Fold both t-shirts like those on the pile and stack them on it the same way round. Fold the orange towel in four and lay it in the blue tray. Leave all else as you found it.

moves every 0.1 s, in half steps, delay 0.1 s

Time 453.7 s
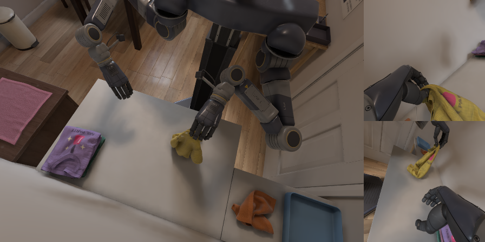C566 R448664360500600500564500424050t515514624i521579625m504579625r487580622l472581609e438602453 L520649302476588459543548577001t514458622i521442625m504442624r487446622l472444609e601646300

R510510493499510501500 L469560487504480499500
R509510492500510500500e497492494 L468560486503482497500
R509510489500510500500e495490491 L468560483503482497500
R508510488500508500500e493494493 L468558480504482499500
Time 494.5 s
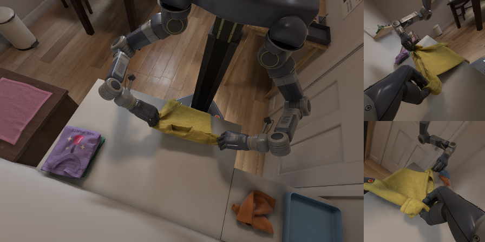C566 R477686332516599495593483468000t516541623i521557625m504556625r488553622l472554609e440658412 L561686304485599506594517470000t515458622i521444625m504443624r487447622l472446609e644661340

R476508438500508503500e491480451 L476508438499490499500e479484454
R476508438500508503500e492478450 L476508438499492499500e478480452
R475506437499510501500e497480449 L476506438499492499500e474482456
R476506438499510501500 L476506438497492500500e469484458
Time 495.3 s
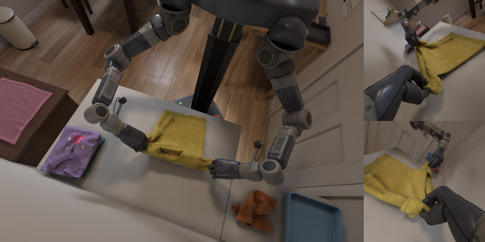C566 R466690303513599494589486457000t516541623i521557625m504556624r488553622l472554609e440649389 L550690275486599503597514482000t515458622i521444625m504443624r487447622l472446609e631653322

R477500442499508501500 L477498442500492500500e461478466
R487500465 L485498465
R496498490 L496500490497498500500
hold
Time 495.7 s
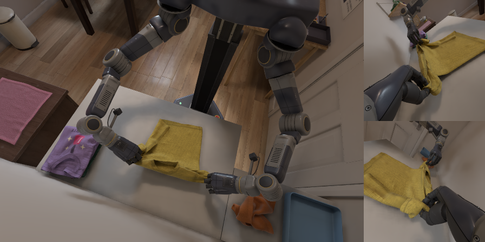C566 R462690293513599493587486453000t516541623i521557625m504556624r488553622l472554609e442645381 L546690265486599503598514486000t515458622i521444625m504443624r487447622l472446609e626650317

hold
hold
hold
R499502501
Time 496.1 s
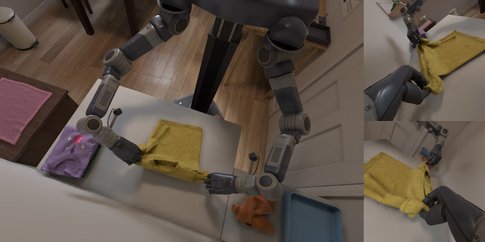C566 R462690293513599493587486453000t516541623i521557625m504556624r488553622l472554609e442645381 L546690265486599502598514486000t515458622i521444625m504443624r487447622l472446609e626651317

L500500500
hold
hold
hold
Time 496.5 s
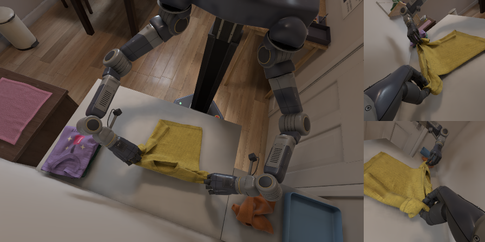C566 R462690293513599493587486453000t516541623i521557625m504556624r488553622l472554609e442645381 L546690265486599502598514486000t515458622i521444625m504443624r487447622l472446609e626651317

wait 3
R500502497501488507500 L499502496
R499504493504476513500 L496504490500498497500
R500504492504472516500 L495506486500496497500
R500506492504472516500 L496508484
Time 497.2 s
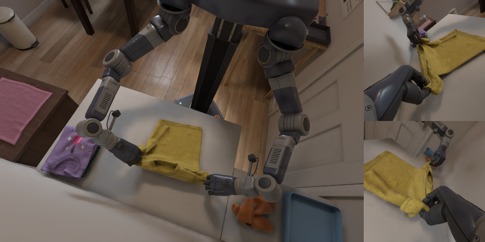C566 R461691292507600496593492464000t516541623i521557625m504556624r488553622l472554609e444641374 L546691263487599502598513487000t515458622i521444625m504443624r487447622l472446609e624650316

R500506494502472514500 L496508487499498499500
R500504494501474516500 L496508487499496499500
R500506494501474516500 L495508488499496499500
R500508494504472516500 L495508488499498499500
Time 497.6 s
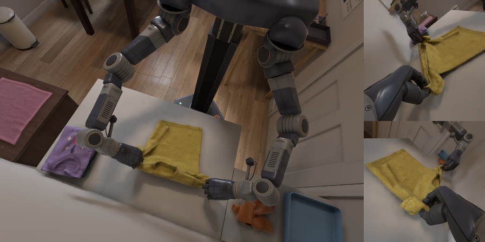C566 R461693290496600497599503483000t516541623i521557625m504556624r488553622l472554609e449636366 L545693260488599501599512490000t515458622i521444625m504443624r487447622l472446609e621649314

R500510494504472516500 L496508487500498497500
R502508496502472514500 L496508487500496497500
R500508497502472514500 L495508488499496499500
R499508499502472517500 L495510488497496497500
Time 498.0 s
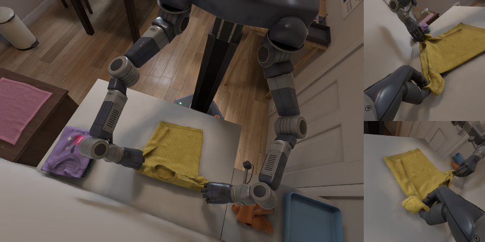C566 R460695288486599498599514505000t516541623i521557625m504556624r488552622l472554609e457632357 L544696256490600501599510492000t515458622i521444625m504443624r487447622l472446609e619649313

R501508499499472514500 L493510490
R500510500497472511500 L495510491500498497500
R500510500495470510500 L496510490500498497500
R500510500495470510500 L496510490
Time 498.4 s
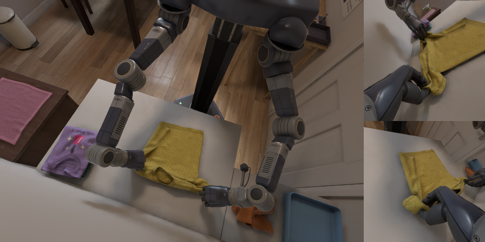C566 R460698287477597493594524526000t516541623i521557625m504556624r488552622l472554609e463631353 L543698254492600501599508493000t515458622i521444625m504443624r487447622l472446609e615648311

R500510500495470510500 L496512490499498499500
R499512501495470510500 L495512491500498497500
R500512503495470510500 L495512491499498496500
R500512503495472510500 L495510491
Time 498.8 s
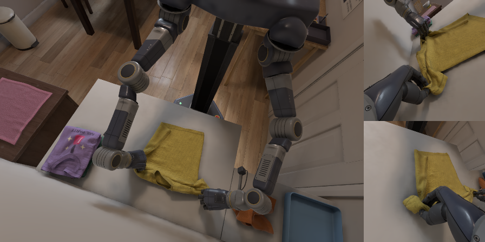C566 R459700285473595483583532545000t516541623i521557625m504556624r488552622l472554609e465631352 L542701251494600501600506495000t515458622i521444625m504443624r487447622l472446609e612647310

R497514503495472510500 L495512491499498499500
R500516503494470508500e499500499 L495512491500498497500
R500514503494470508500 L496512493
R499512501494472508500 L497512494499498499500
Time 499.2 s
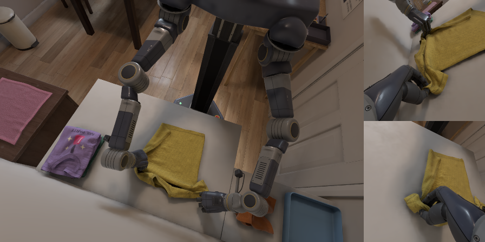C566 R459704285471592473569539561000t516541623i521557625m504555624r488552622l472554609e463632353 L541704248496600500600504496000t515458622i521444625m504443624r487447622l472446609e607646309

R500508503497482506500 L499508496499498499500
L500502500
hold
hold
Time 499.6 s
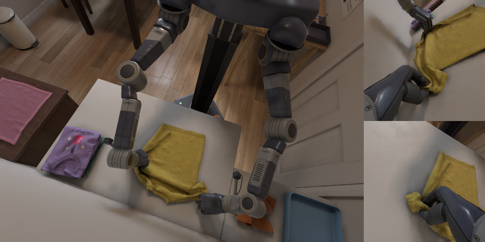C566 R459705284472591469560542567000t516541623i521557625m504555624r488552622l472554609e463632353 L540706247496600500600504496000t515458622i521444625m504443624r487447622l472446609e606646309

hold
hold
L500496503
hold
hold
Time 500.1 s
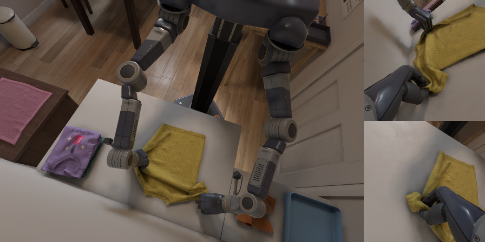C566 R459705284472591469561542567000t516541623i521557625m504555624r488552622l472554609e463632353 L540706247496600500600504496000t515458622i521444625m504443624r487447622l472446609e606646309

hold
R494498497499500501500t500505498r500501500l500501500 L506500503t501496499i499504499r500499500l500499500
R492498491497500503500t499500500i500499500m500503501r500505500l500505500 L508504503t500502500i499500500m500498500r500496500l500495500
R492496491497500503500t499488501i500508500m500511501r500510500l500512500 L511506503t500511502i500492501m500492501r501492499l500489500
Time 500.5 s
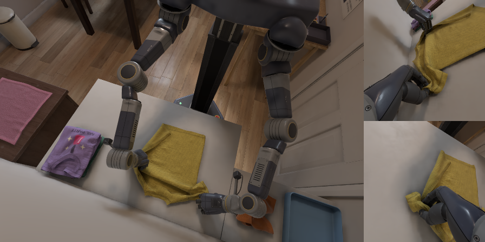C566 R458705283471590468560543567001t516541623i521557625m504556624r488554622l472556609e465632352 L541706247496600500600504496001t515459623i521444625m504443624r487446622l472444609e607647309

R493494495496500504500t499491501i500505500m500506501r500508500l499508500 L513504502t500509502i500494501m500495501r500491500l500492500
R494494500496500504500t499485501i500513500m500513501r500512500l500513500 L513500502t500515501i500486500m500489500r500486500l501491500
R497494503497500503500t500495500i500507500m500507501r500506500l501505500 L513498502t500505500i500496500m500498500r500495501l500496500
R498492504497500503500t500489500i499515500m501515500r500510500l501511500 L514498503t500510500i500490499m500491500r500490500l500490500
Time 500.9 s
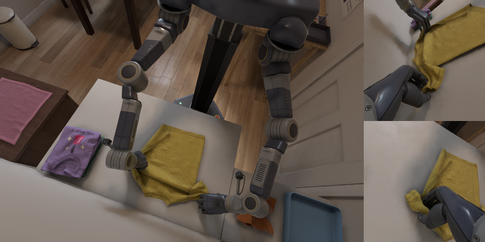C566 R456704281469589466559546566025t515527624i521567625m504567625r488566622l472569609e464631353 L544707247496600500600504497026t515473624i521432626m504433625r488433622l473433609e608647310

R498490504496500504500t500496500i499509500m501509500r500505500l500503500 L514498503t500503500i500498500m500498500r500497500l500495500
R498482507t500491501i499514500m501514500r500510500l500509500 L514498503t500511500i500491500m500490500r500489500l500489500e506492495
R501472507t500495500i500509499r500506500l500505500 L513494502t500511500i500491500m500489500r500489500l500491500e506490497
R502456511501500499500t500494500i501504500m500508500r500506500l500506500 L514466501i500492500l500492500
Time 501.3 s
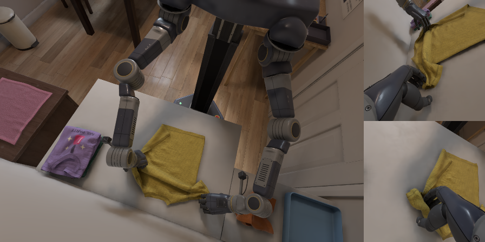C566 R456700282467587464558549565049t515519625i520582625m505582625r488576622l472578610e460630355 L547706247497600500600503497045t515483624i521423626m504423625r488422622l472421610e611647310

R508446517504502496500i501497501m499498501 L512438508500502500500t500501500i500499500m500499500r500499500l500498500
R517452528505514493500i500496501m499495500 L511434533500506500500t500501500i500499500m501500500r500499500l500498500
R530466535505528490500t500503500i500499500m500501500r500499500l500499500 L507444561500510500500i500501500r500501500l500499500
R534476537506534489500t500499500i500499500m500498500r500501500l500501500 L504452575500512500500t500501500i500499500e552504518
